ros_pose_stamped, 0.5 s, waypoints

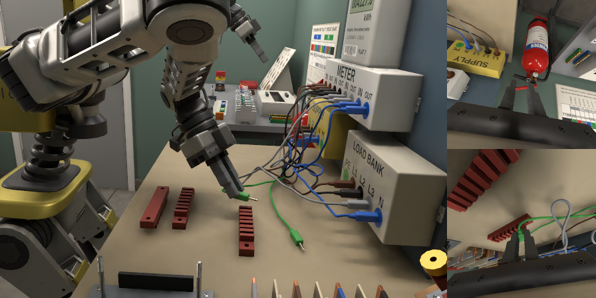R 364 -183 58, 51 -29 -81, 49 87 0, 12. L 482 327 266, 64 -5 -77, 8 100 0, 22. Base. Camera 306 -764 334, 5 95 -32, 100 -4 4
right_pose: {position: {x: 0.3636, y: -0.1832, z: 0.0578}, orientation: {x: 0.243, y: 0.919, z: -0.081, w: 0.299}}
right_gripper: {position: 0.0118}
left_pose: {position: {x: 0.4824, y: 0.3274, z: 0.2656}, orientation: {x: 0.037, y: 0.939, z: -0.013, w: 0.342}}
left_gripper: {position: 0.0216}
base: {forward: 0.0000, left: 0.0000, turn_left: 0.000}

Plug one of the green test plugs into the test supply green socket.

right_pose: {position: {x: 0.3510, y: -0.1507, z: 0.0503}, orientation: {x: 0.191, y: 0.931, z: -0.064, w: 0.303}}
right_gripper: {position: 0.0000}
left_pose: {position: {x: 0.4826, y: 0.3271, z: 0.2657}, orientation: {x: 0.037, y: 0.939, z: -0.013, w: 0.342}}
base: {forward: 0.0001, left: 0.0000, turn_left: 0.000}
